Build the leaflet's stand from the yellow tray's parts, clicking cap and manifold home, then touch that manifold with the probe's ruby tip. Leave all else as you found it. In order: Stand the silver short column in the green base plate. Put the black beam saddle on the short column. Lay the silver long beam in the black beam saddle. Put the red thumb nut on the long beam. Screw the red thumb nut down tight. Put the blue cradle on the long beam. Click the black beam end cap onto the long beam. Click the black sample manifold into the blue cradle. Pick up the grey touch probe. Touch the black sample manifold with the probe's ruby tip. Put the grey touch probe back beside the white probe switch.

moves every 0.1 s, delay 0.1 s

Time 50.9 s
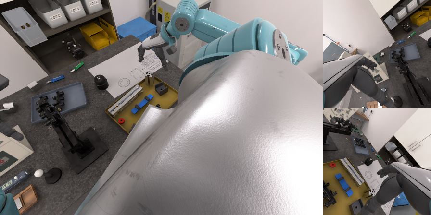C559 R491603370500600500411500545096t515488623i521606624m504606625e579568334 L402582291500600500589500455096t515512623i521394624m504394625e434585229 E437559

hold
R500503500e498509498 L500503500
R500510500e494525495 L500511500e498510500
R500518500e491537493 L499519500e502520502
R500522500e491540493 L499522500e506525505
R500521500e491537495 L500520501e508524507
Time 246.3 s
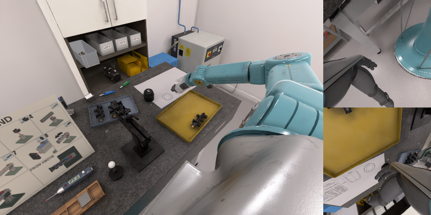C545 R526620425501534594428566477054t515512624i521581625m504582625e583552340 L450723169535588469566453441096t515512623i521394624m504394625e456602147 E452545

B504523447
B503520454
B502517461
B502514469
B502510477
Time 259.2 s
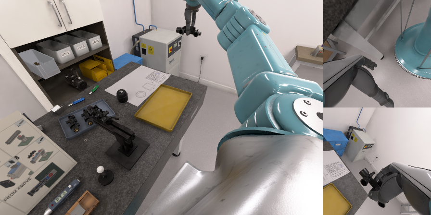C545 R532556441500600500532500595027t515526624i522568625m504568625e551531354 L450724169535588468566453441096t515512623i521394624m504394625e456602147 E452545

Re503490498
hold
Re502490498
Re503487496
hold
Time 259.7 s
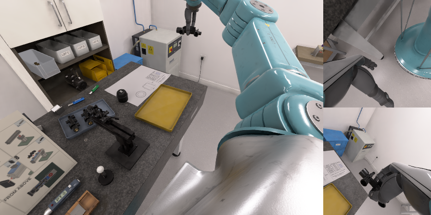C545 R532556441500600500532500595027t514525624i521568625m504567625e552526353 L450723169535588468566453441096t515512623i521394624m504394625e456602146 E452545

hold
hold
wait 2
B500503500
B499509500
B499517500
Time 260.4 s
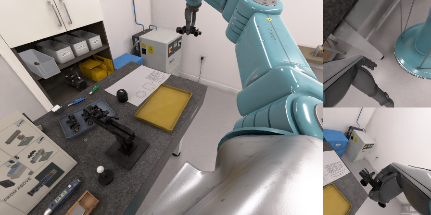C545 R532556441500600500532500595027t514525624i521568625m504567625e553524352 L450723169535588468566453441096t515512623i521394624m504394625e456602146 E452545

B498526500
B497534500
B497541500
B497548500
B496553500
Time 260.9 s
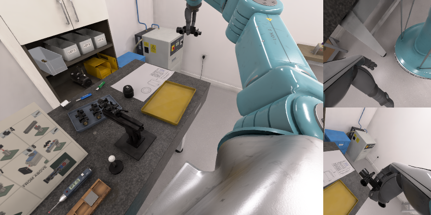C545 R532556441500600500532500595027t514525624i521568625m504567625e551524350 L450723169535588468566453441096t515512623i521394624m504394625e455602144 E452545

B495558500
B495562499
B495565499
B495567500
B495569500
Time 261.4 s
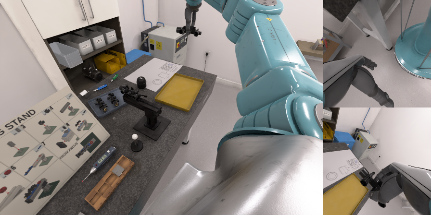C545 R532556441500600500532500595027t514525624i521568625m504567625e550524349 L450723169535588468566453441096t515512623i521394624m504394625e454602143 E452545

B495569500
B495567500
B495565500
B495563500
B495559500
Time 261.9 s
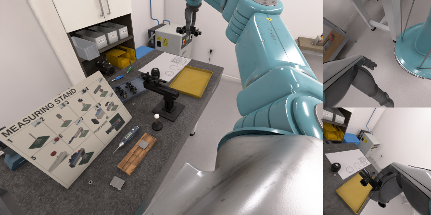C545 R532556441500600500532500595027t514525624i521568625m504567625e553524352 L450723169535588469566453441096t515512623i521394624m504394625e457602147 E452545

R500500500 B496554500
B496548500
B497542499
B497535499
B498528500
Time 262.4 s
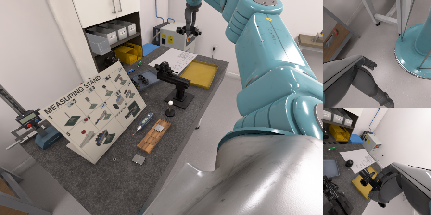C545 R532556441500600500533500595027t514525624i521568625m504567625e552524351 L450723169535588469566453441096t515512623i521394624m504394625e455602145 E452545

B498520501
Rt502512498m500495498 B499511500
B501505500
B507508500
B515517500
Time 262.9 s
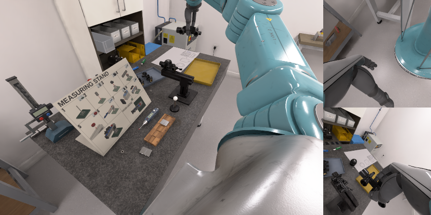C545 R532556441500600500533500595027t515525624i521568625m504567625e553524353 L450723170535588469566453441096t515512623i521394624m504394625e456602147 E452545

B524528500
B532538500
B537543500
B538545500
B536544501
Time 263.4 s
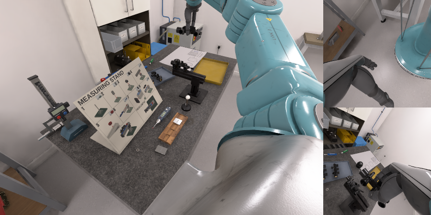C545 R532556441500600500532500595027t515525625i521568625m504567625e553524352 L450723169535588468566453441096t515512623i521394624m504394625e457602147 E452545

B533539501
B527532500
B520523500
B510512500
B505503500
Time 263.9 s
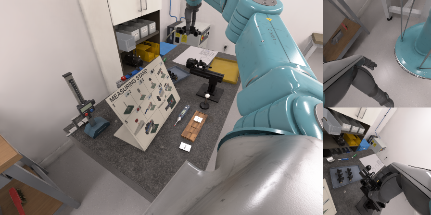C545 R532556441500600500533500595027t515525625i521568625m504567625e554524352 L450723169535588468566453441096t515512623i521394624m504394625e457602146 E452545

B508501500
B517503500
B527506500
B537509500
Rt500513497i500491498 B545511500
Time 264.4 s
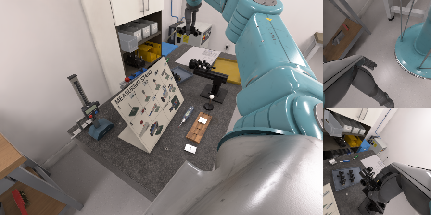C545 R532556441499600500532500595027t515525625i521568625m504567625e552524352 L450723169535588469566453441096t515512623i521394624m504394625e456602147 E452545

B551512500
B556513500
B560514500
B564514500
B565514500
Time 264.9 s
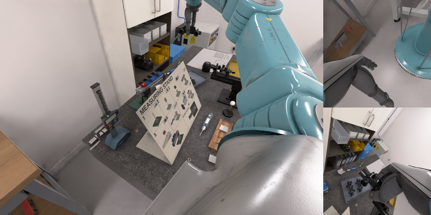C545 R532556441500600500532500595027t514525624i521568625m504567625e549524354 L450723169535588468566453441096t515512623i521394624m504394625e453602148 E452545

B565515501
B564515501
B562514500
B558513500
B553512500
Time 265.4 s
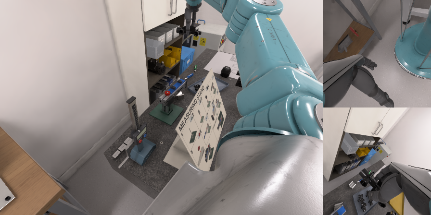C545 R532556441500600500532500595027t514525624i521568625m504567625e553524352 L450723169535588468566453441096t515512623i521394624m504394625e457602146 E452545

B546510500
B539509500
B531507500
B522505500
B513503500
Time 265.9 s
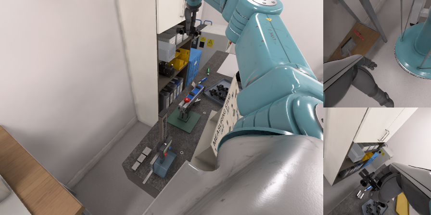C545 R532556441500600500533500595027t514525624i521568625m504567625e553524352 L450723169535588468566453441096t515512623i521394624m504394625e457602146 E452545

hold
hold
hold
hold
hold
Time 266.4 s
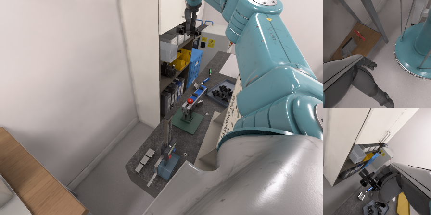C545 R532556441500600500533500595027t514525624i521568625m504567625e552524352 L450723169535588468566453441096t515512623i521394624m504394625e456602147 E452545

R502506495500506500500
R505512490500512500500t502513497
R506518486500517500500
R506522483499521500500
R507524482499522500500
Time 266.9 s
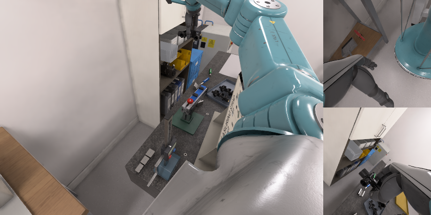C545 R533561438500600501546500589027t514525624i521568625m504567625e556526352 L450723169535588468566453441096t515512623i521394624m504394625e456602146 E452545

R508524482499522500500
R508524481500522500500
R507524481500523500500
R507524482499523500500
R507524482499523500500
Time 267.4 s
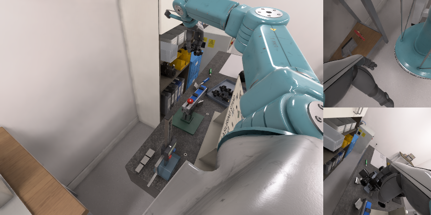C545 R537572429500600501575500566027t515525624i521568625m504567625e560531352 L450723169535588468566453441096t515512623i521394624m504394625e456602146 E452545

R507524482499522500500
R508523482500522500500e497505501
R508523483500522500500e497504502
R507524483499522500500e496505502
R507524483499523500500
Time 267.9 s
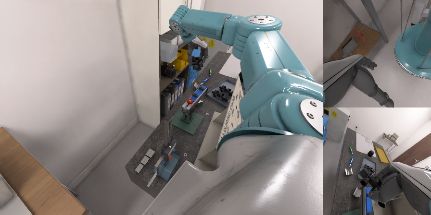C545 R541587419499600501597500526027t515525624i521568625m504567625e559535352 L450724169535588468566453441096t515512623i521394624m504394625e456602147 E452545

R507523483500523500500
R506523484500522500500
R507523484499522500500
R506523485499522500500
R506522486500522500500
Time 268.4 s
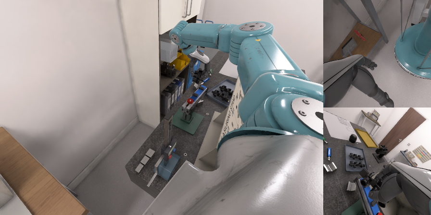C545 R544599410499600500599501485027t515525624i521568625m504567625e557539353 L450723169535588468566453441096t515512623i521394624m504394625e456602146 E452545

R505518490500519500500
R503514494500514500500
R501508497500508500500
hold
hold
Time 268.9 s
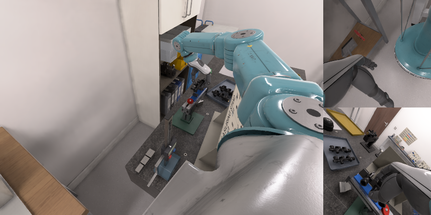C545 R547608405500600500590501456027t515525624i521568625m504567625e555543353 L450723169535588468566453441096t515512623i521394624m504394625e456602146 E452545

hold
hold
hold
R501499500
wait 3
R501505500502500499500
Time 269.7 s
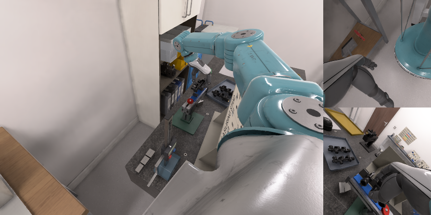C545 R547608405499600500590501456027t515525624i521568625m504567625e555543353 L450723169535588468566453441096t515512623i521394624m504394625e456602146 E452545

R501509499505500498500
R501510499
R500508499
R500505500
R500502500
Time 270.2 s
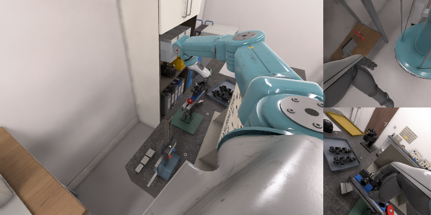C545 R547611405501600505590501456027t515525624i521568625m504567625e557544353 L450723169535588468566453441096t515512623i521394624m504394625e456602146 E452545

Ri500490497m500496499
hold
Rt502516496i499488497
Rt503527491i499482494m500492497
Rt503533488i499478493m500490497
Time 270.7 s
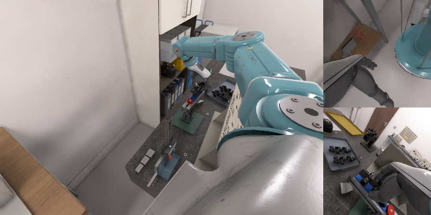C545 R547612405501600505590501456027t515525624i522568625m504567625e556544353 L450723169535588468566453441096t515512623i521394624m504394625e456602146 E452545

Ri499477492m500489497
hold
Rm500489496
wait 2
R500504500
R500508500
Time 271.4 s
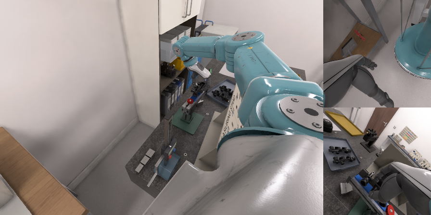C545 R547612405502600505590501456025t515526624i522567625m504566625e556544353 L450723169535588468566453441096t515512623i521394624m504394625e456602146 E452545

R500510500
R500511500
hold
Rt503532487i498479492
hold
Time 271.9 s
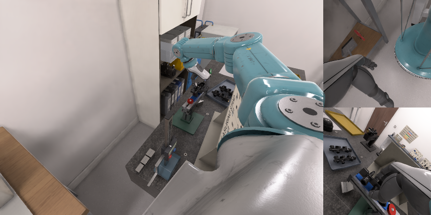C545 R547613405501600505590502456024t515527624i522567625m503566624e556545354 L450724170535588469566453441096t515512623i521394624m504394625e457602147 E452545

hold
R502505500
R502502500
R502499500
R502497499
hold
